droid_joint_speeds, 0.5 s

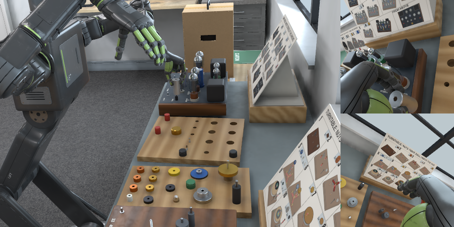R joints 131 65 -85 105 -93 104 -129, 422 -338 452, 0 0 -100, 97 -26 0, 96, tips 15 -12 123, 21 106 124, 4 106 125, -13 107 122, -28 104 102. L joints 101 53 -104 132 57 -97 116, 418 227 171, 1 -1 -100, -80 -60 0, 19, tips 15 -29 124, 23 -64 125, 6 -64 125, -10 -43 56, -22 -42 51. Torso joints 437. Base. Camera 650 -1253 735, -16 89 -42, 99 14 -7

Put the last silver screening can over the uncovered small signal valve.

[0.00, 0.00, 0.00, 0.00, 0.00, 0.00, 0.00, 0.00, 0.000, 0.000, 0.000, 0.000, 0.000, 0.000, 0.000, 0.000, 0.000, 0.000, 0.000, 0.000, 0.000, 0.000, 0.000, 0.06, 0.72, 0.06, -0.06, -0.06, 0.18, -0.59, 0.96, 0.000, 0.000, 0.000, 0.000, 0.000, 0.002, 0.000, 0.000, 0.000, 0.000, 0.000, 0.000, 0.000, 0.000, 0.000, 0.000, 0.000, 0.000, 0.000]
